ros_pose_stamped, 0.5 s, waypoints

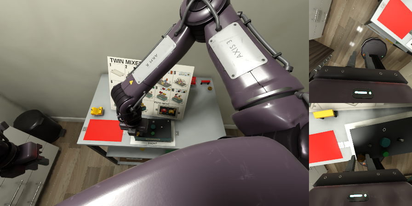R 359 -42 80, 0 -1 -100, -52 -86 1, 30. L 341 303 192, 0 0 -100, 1 -100 0, 24. Base. Head -24 57. Camera 119 -25 686, 50 -22 -84, -40 -92 0
right_pose: {position: {x: 0.3588, y: -0.0420, z: 0.0799}, orientation: {x: 0.963, y: -0.268, z: 0.000, w: 0.003}}
right_gripper: {position: 0.0305}
left_pose: {position: {x: 0.3411, y: 0.3025, z: 0.1917}, orientation: {x: -1.000, y: -0.004, z: 0.001, w: 0.000}}
left_gripper: {position: 0.0243}
base: {forward: 0.0000, left: 0.0000, turn_left: 0.000}
head: {pan: -0.415, tilt: 0.994}

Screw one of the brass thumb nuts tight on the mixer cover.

right_pose: {position: {x: 0.3588, y: -0.0431, z: 0.0797}, orientation: {x: 0.964, y: -0.267, z: 0.000, w: 0.001}}
right_gripper: {position: 0.0278}
left_pose: {position: {x: 0.3412, y: 0.3021, z: 0.1917}, orientation: {x: -1.000, y: -0.004, z: 0.001, w: 0.001}}
